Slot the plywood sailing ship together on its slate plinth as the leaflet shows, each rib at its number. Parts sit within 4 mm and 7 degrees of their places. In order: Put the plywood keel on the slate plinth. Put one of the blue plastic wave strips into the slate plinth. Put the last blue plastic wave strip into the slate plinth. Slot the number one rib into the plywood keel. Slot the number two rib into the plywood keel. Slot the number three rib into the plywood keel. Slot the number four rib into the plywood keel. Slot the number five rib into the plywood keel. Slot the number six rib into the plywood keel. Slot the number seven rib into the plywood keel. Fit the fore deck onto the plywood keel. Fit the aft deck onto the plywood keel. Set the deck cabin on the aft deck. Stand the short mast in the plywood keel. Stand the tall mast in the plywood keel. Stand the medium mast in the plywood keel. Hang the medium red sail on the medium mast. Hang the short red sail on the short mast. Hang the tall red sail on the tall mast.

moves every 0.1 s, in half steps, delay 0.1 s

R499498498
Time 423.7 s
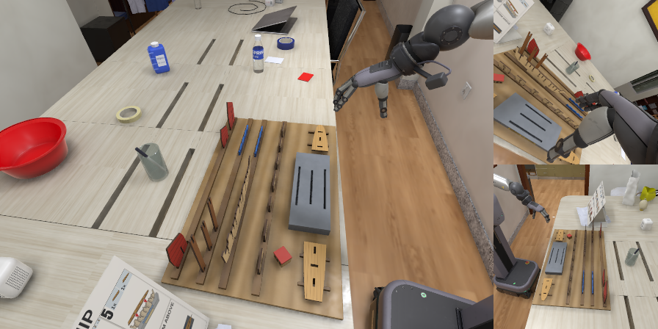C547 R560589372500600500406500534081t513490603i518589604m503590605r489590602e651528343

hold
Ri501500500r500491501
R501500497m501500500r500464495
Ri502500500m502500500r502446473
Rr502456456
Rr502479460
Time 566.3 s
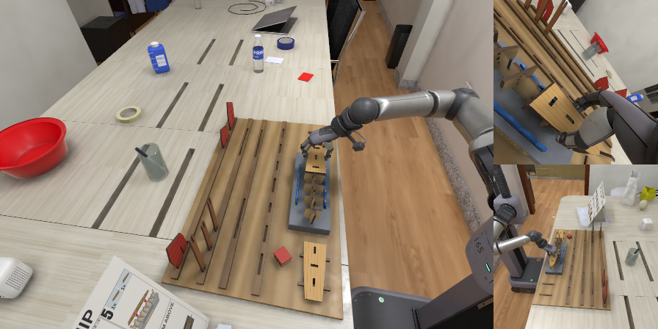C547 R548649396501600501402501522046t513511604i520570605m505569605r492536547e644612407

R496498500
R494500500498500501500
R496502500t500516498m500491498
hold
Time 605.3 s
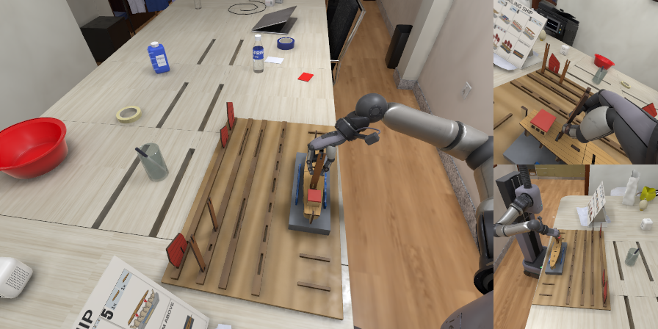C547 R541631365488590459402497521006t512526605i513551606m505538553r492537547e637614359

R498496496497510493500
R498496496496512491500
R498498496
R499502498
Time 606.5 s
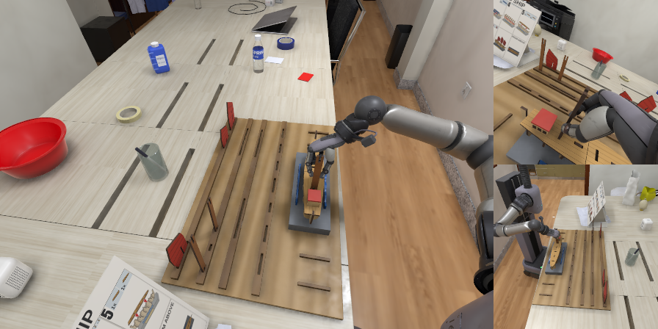C547 R541633365490590458403501526006t513526605i513551605m505538553r492537547e637613359

R499508498
R499512498
R499514498
R499514498
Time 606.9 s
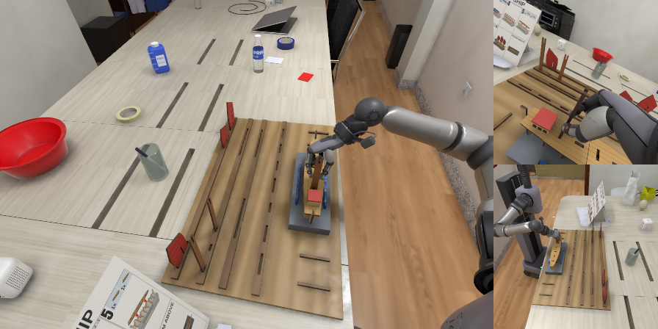C547 R541634365490590458403501526006t513526605i513551605m505538553r492537547e637614359

R497514499
R497514499
R499514498
R499514498
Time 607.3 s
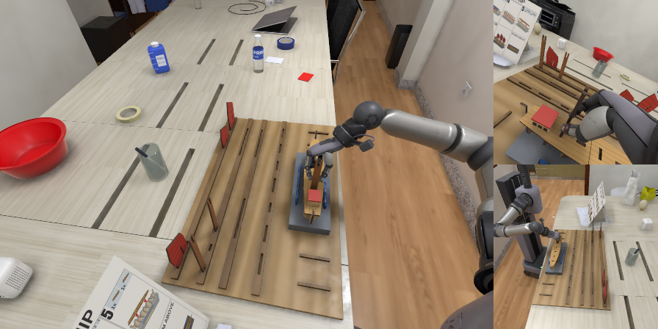C547 R541637365490590458403501526006t513526605i513551605m505538553r492537547e638614358

R499514498
R499514498
R499514498
R499514498
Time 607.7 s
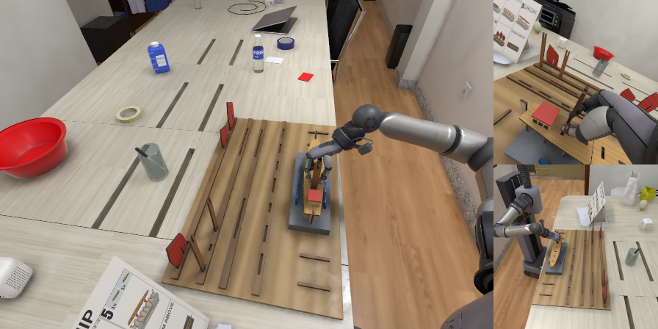C547 R541639365490590458403501526006t513526605i513551605m505538553r492537547e638615358

R499514498
R499514498
R500514500
R500514500
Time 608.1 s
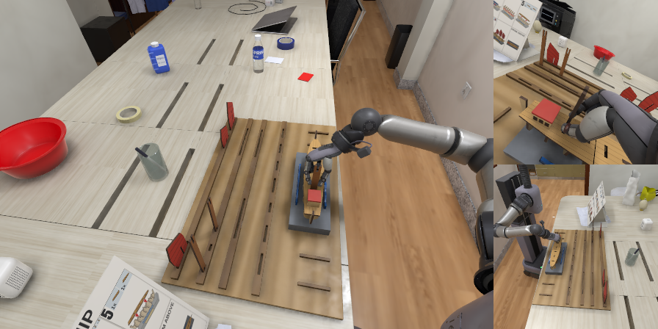C547 R541642365490590458403501526006t513526605i513551605m505538553r492537547e638615358

R499514498
R499512498
R499510498
hold
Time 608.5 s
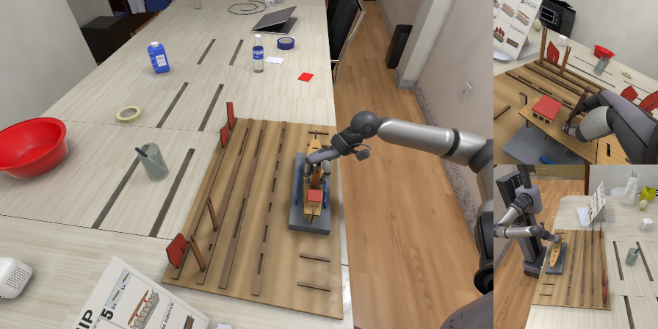C547 R541644365490590458403501526006t513526605i513551605m505538553r492537547e638615358

hold
hold
R499498498t500510497i501491497
Rt500504499i500496499
R499496498t500499500i500501500
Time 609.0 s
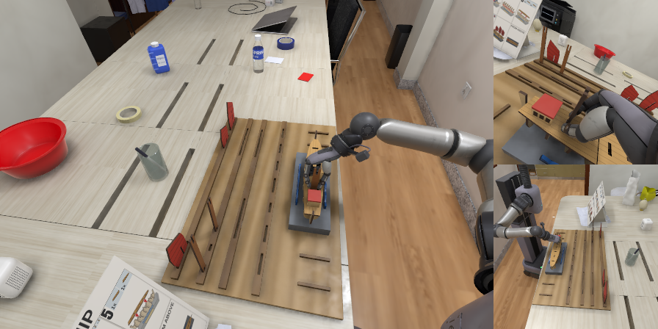C547 R541645365490590458403501526007t513525605i513551605m505538553r492537547e639616358

Rt500498500i500502500
Rt500497500i500503500
Rt500496500i500504500
Rt500493500i500508500m500499503r500499503
Rr500498505
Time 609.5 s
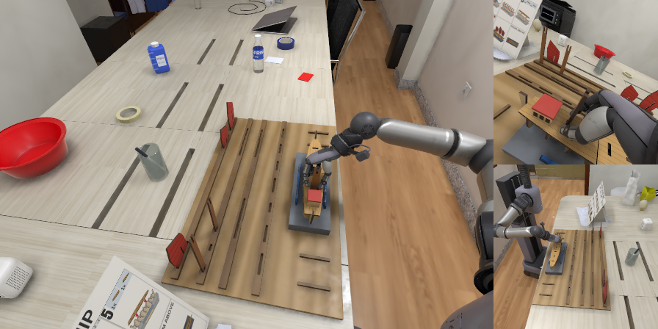C547 R541644365490590458403501526013t513521605i513556605m505538553r492537547e639615358

Rm500500505r500498505
Rm500500505r500498505
Rm500500505r500499504
Rm500499504
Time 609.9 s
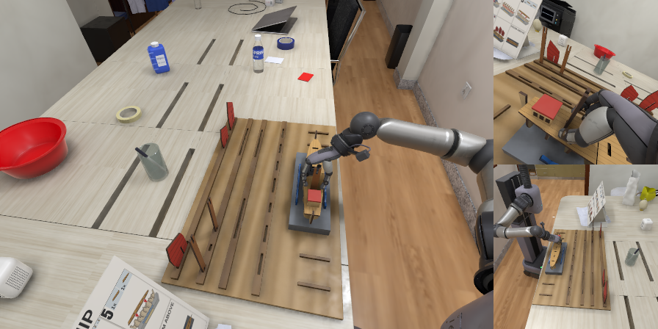C547 R541644365490590458403501526020t513517605i513561605m505537559r492534553e639615358

hold
R499490498t500495500i500505500r500500501
R499474498500504500500
R499456498500512500500
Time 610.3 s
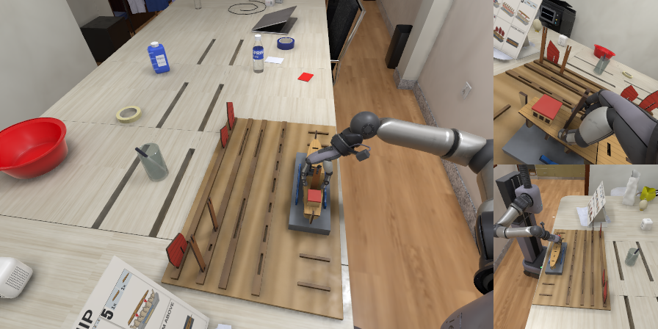C547 R541644365490590458404501526023t513514605i513564605m505536562r492534555e639615358

R501444497500524500500
R500434496500534500500
R500424494500546500500
R491422489501552502500
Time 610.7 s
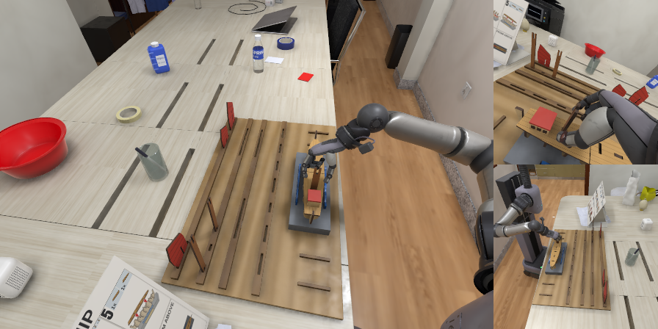C547 R541635365484590459408501539027t513512605i513566605m505536562r492534555e639616357

R478426479501556502500
R461444469502558499500
R443468457502562499500
R430496447500564500500
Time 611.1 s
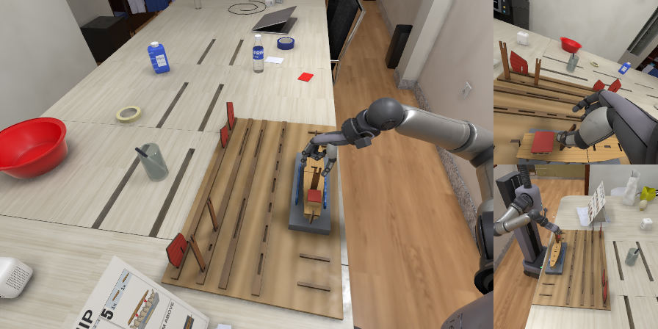C547 R537624362473590467425501566027t513512605i513566605m505536562r492534555e638612359

R425516440501568502500
R423528439501568502500
R423534439501570502500
R421536440501570502500
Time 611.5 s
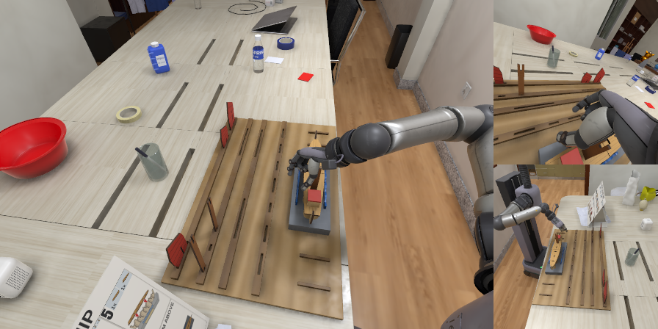C547 R524626353463591480454501589027t513512605i513566605m505536562r492534555e626596365

R421536440501570502500
R421536440501568502500
R424534438501566502500
R425534440501558502500
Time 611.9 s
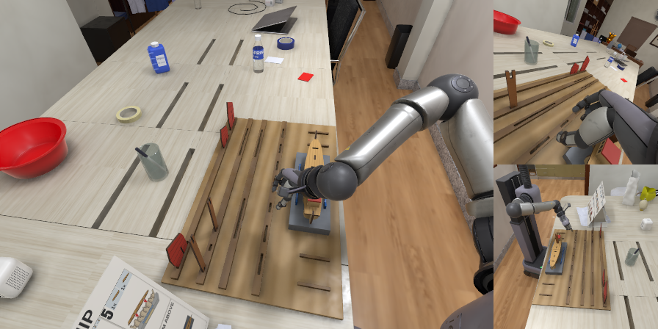C547 R512633344459591496491501600027t513512605i513566605m505536562r492534555e597576363

R424534438503546501500
R418538434503532501500
R404546425
R392552417e377538417
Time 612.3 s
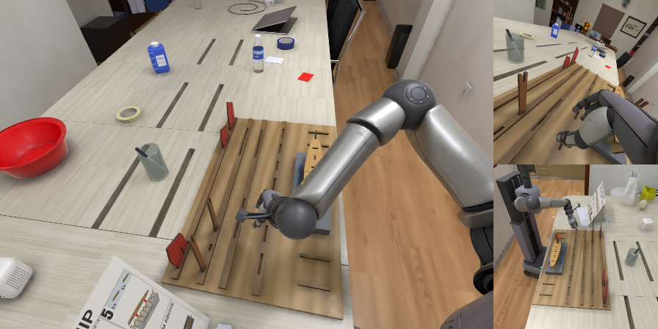C547 R499639335459591507517500599027t513512605i513566605m505536562r492534555e571572352

R384556414e385550411
R389554416e400556412
R400548427e417556415
R418540443
